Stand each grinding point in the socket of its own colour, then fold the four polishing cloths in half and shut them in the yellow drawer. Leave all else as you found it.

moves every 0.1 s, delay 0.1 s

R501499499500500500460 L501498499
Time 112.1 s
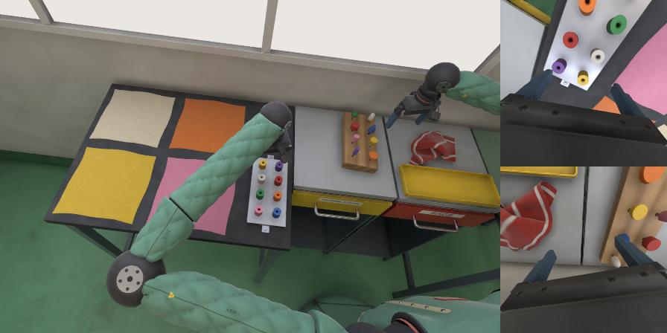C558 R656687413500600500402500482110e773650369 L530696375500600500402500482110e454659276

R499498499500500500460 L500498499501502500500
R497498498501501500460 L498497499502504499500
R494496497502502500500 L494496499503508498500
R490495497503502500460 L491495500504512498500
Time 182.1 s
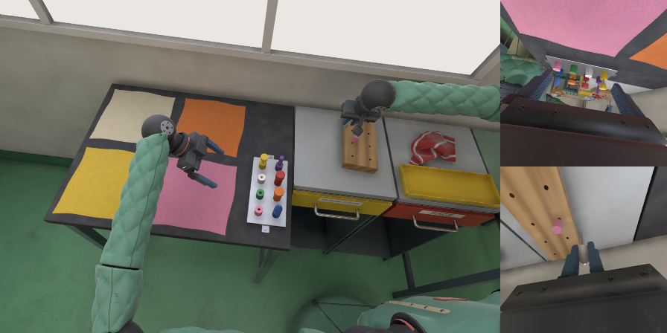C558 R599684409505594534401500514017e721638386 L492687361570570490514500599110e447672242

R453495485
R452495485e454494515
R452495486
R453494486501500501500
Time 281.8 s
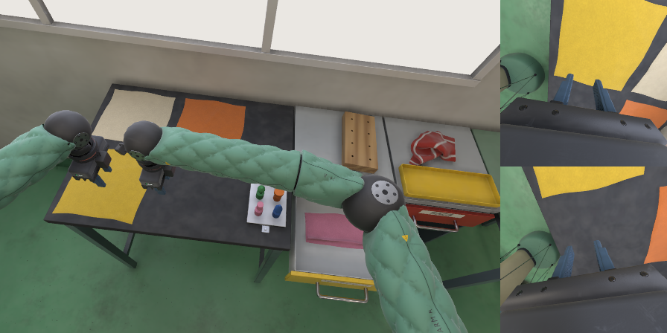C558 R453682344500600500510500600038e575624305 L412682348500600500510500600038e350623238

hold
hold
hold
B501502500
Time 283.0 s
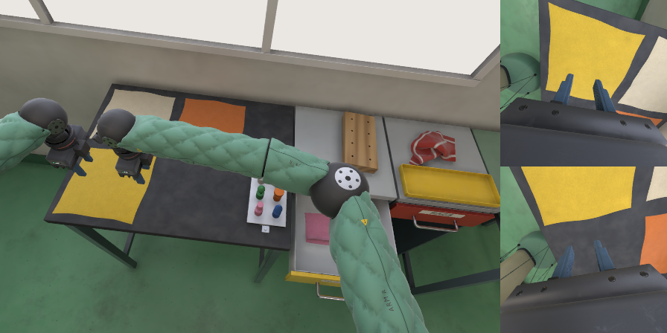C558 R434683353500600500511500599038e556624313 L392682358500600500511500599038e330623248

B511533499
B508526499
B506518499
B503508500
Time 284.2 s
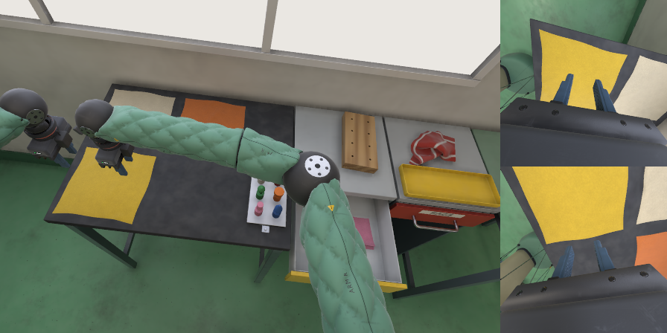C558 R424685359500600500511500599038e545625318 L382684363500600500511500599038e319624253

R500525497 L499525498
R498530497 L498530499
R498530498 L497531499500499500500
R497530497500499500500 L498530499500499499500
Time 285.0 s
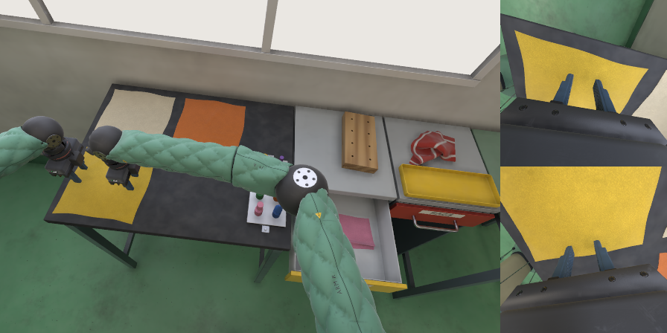C558 R422708357500600500510500600038e542637317 L380708363500600500510500599038e320628254

R501512499 L501513498
R501510499 L501509499
R500506499 L501505499
L501502499
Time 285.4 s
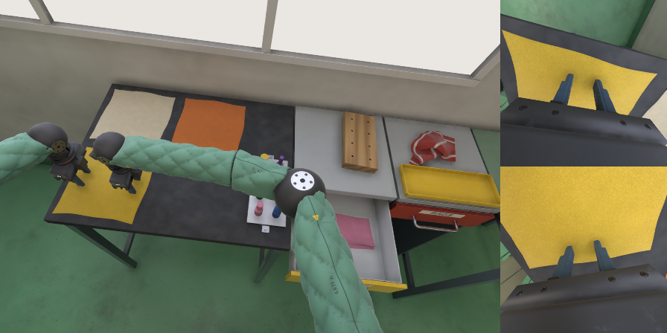C558 R422713357500600500510500600038e542640317 L380713363500600500510500599038e320630254

hold
hold
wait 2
R501500499 L501499499
R501501499 L501500499
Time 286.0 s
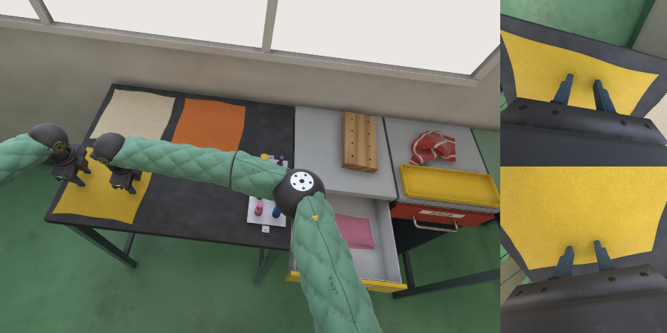C558 R422713357500600500510500600038e542640317 L380713363500600500510500599038e320630255

R501501499
R501502499 L501501499
hold
R501501499500500500492 L501501499500500500492
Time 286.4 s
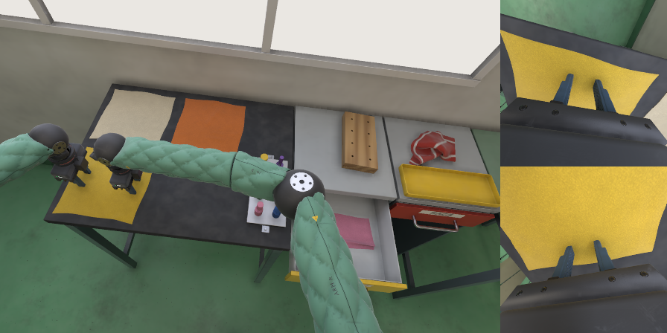C558 R422713357500600500510500600038e542640317 L380713363500600500510500599038e320630255

hold
hold
hold
R501502498500500500494 L500501499500500500494
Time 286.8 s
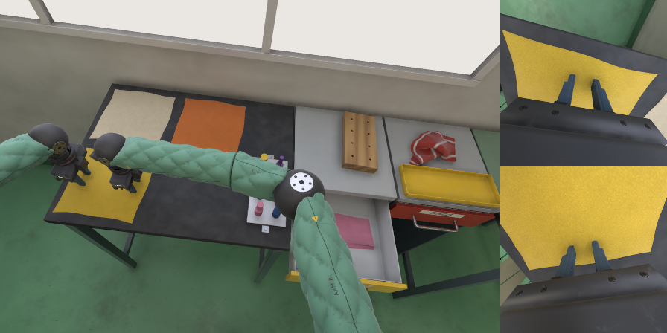C558 R422713357500600500510500600031e542640317 L380713363500600500510500599031e320630255

hold
R501501499500500500493 L501500499500500500493
hold
R501501499500500500493 L501501499500500500493
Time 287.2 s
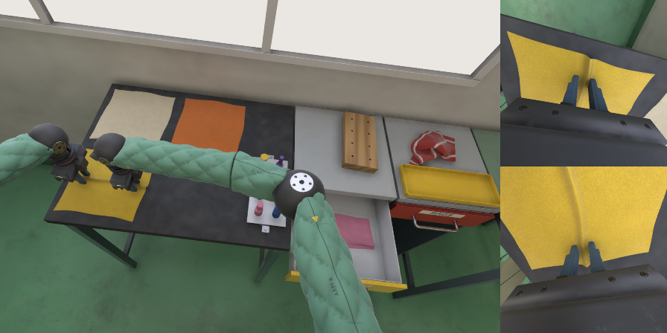C558 R422713357500600500510500599019e542640317 L380713363500600500510500599019e320630255

hold
R501501498500500500493 L500500499500500500493
R501501498500500500493 L500500499500500500494
R501501498500500500495 L501501498500500500495
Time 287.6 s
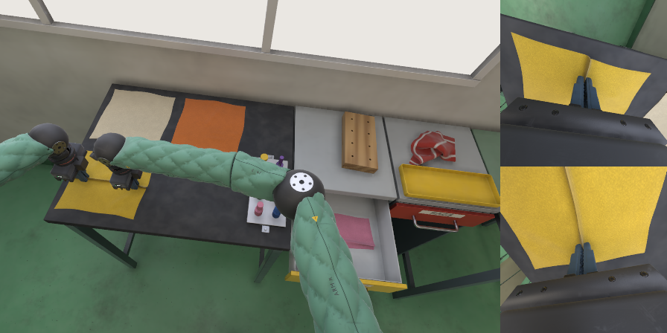C558 R422713357500600500510500599003e542640317 L380713363500600500510500599003e320630255

hold
hold
L501500499
hold
hold
L500501498
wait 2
R501495499 L501496498
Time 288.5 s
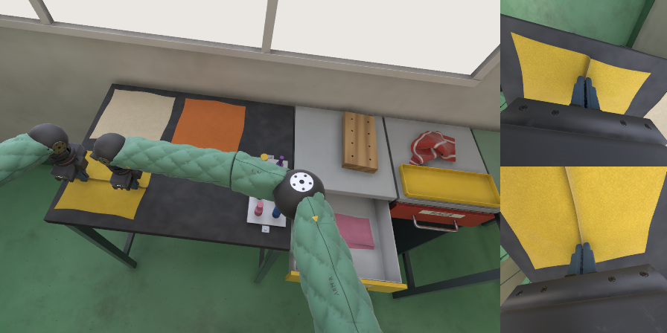C558 R422713357500600500510500599002e542640317 L380713363501600500510500599002e320630255

R501489499 L501489498
R501479499 L501479498
R502471498 L501471497
R502467499 L501466497
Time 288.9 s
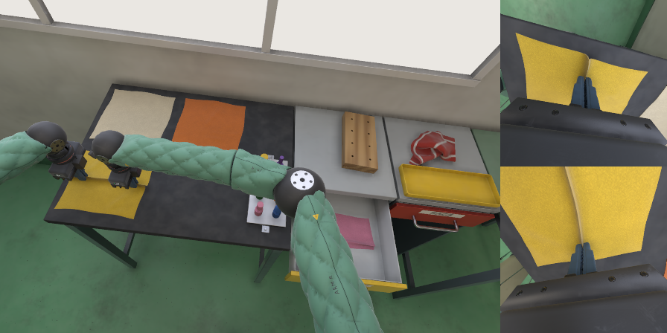C558 R422708358500600500510500599002e543636317 L380708363501600500510500599002e319629253

R502467499 L501467497
R501468499 L501468498499499501500
R501469500 L500469499
R501468500e491497499 L501468499e502492505
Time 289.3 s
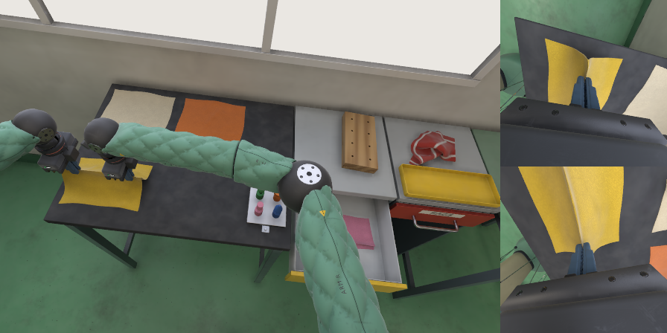C558 R422695357500600500510500599002e543629318 L380695362500600500509501600002e319627252

R502468499e493490499 L502468498
R507468498e499485500 L507467497
R513467497 L512467495
R519468495 L519467495
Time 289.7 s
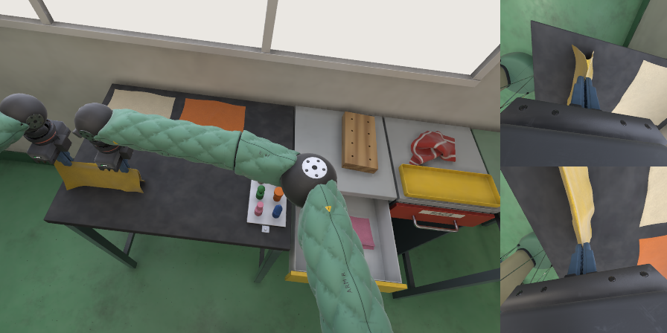C558 R424682358500600500510500599002e546623318 L381682362500600499509501600002e319623252

R523468495 L523468495
R526469495 L525469495
R525470495 L525469495
R519475495 L519476496
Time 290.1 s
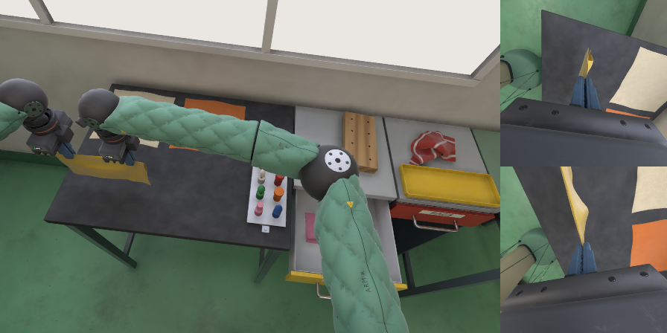C558 R433670356500600500510500600002e556616319 L391670360500600499509501600002e320620256

R513482496 L513482497
R506491498 L506491497
hold
R501498498
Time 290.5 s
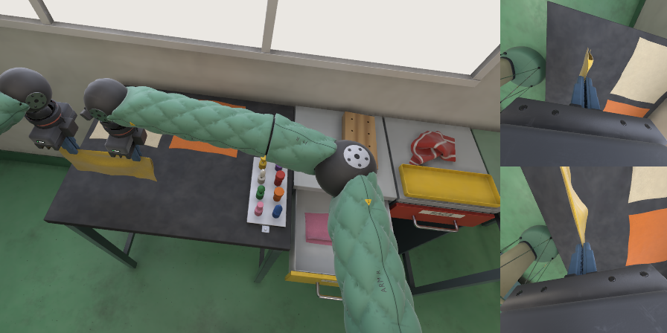C558 R437664355500600500510500599002e559614319 L395664359500600499509501600002e321619257

hold
hold
hold
hold
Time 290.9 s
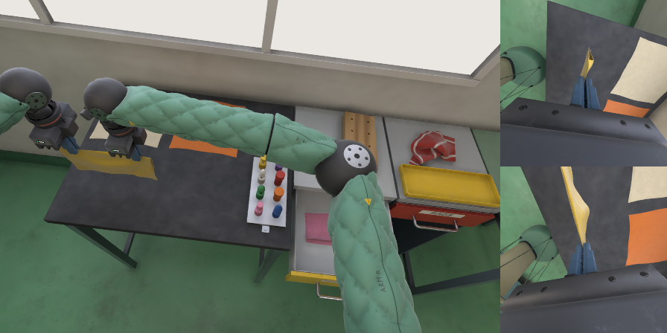C558 R437664355500600500510500599002e559614319 L395664359500600499509501600002e321619257

hold
hold
R501499499
hold
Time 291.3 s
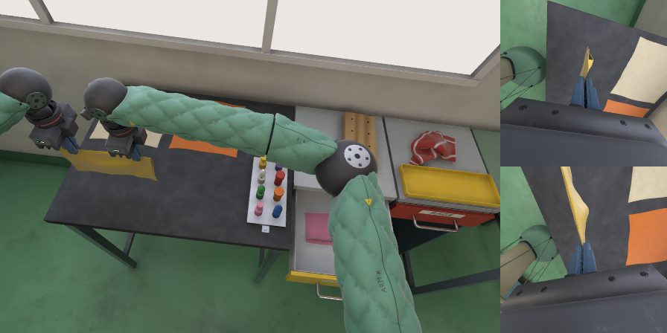C558 R437664355500600500510500599002e559614319 L395664359500600499509501600002e321619257

hold
hold
hold
L501498499
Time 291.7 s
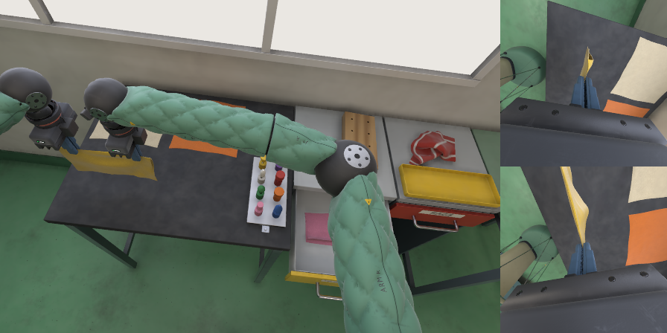C558 R437664355500600500510500599002e559614319 L395664359500600499509501600002e321619257

R505497498 L506497498
R513496497 L514496497
R526494495 L526494495
R540493493 L539492494e511495520
R549491492 L548491492
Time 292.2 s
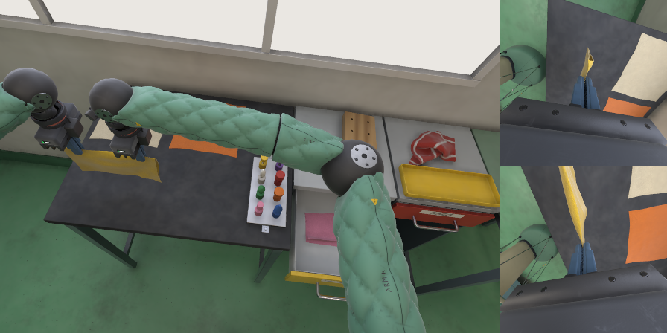C558 R444663354500600500510500599002e570613319 L402663358500600499509501600002e324618262

R550491492 L550491492
R550490492 L550491491
R548493491 L548492491
R549492491 L549492491e522493531
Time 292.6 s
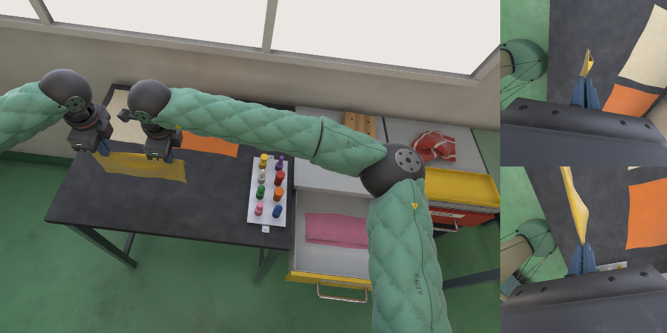C558 R465660351500600500510500600002e589613316 L423660355499600499509501600002e331616272

R549491491 L549492492
R550491491 L550491492
R550492491 L550491491
R550491491 L550491491e529494532
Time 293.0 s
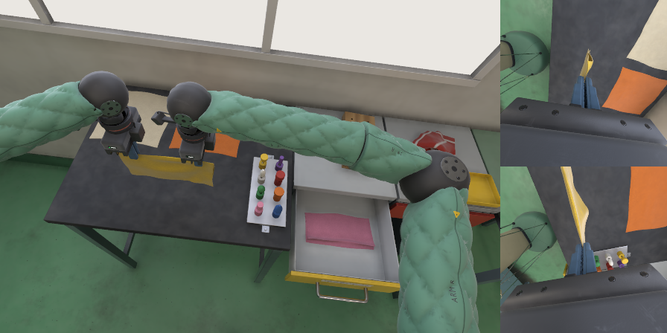C558 R485657348500600500510500599002e609612311 L443657352500600499509501600002e340613284

R550491491 L549492491e530492531
R550493492 L550493492
R550495493e539502481 L550495493
R551497494e539501479 L551497494
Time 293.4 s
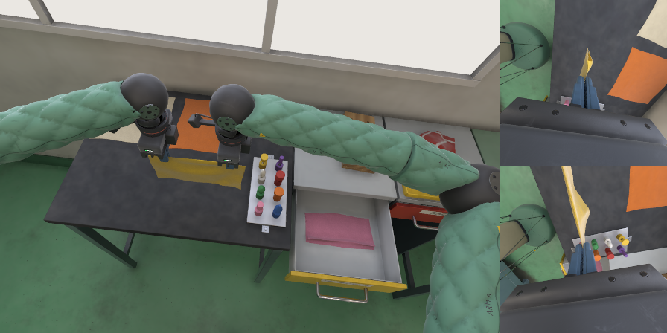C558 R506654345500600500510500600002e627612302 L464655349500600499509501600002e353609297

R550498495e538503478 L550497495
R550498495e537506477 L550498495
R551498494 L551498495
R550499494 L550499495
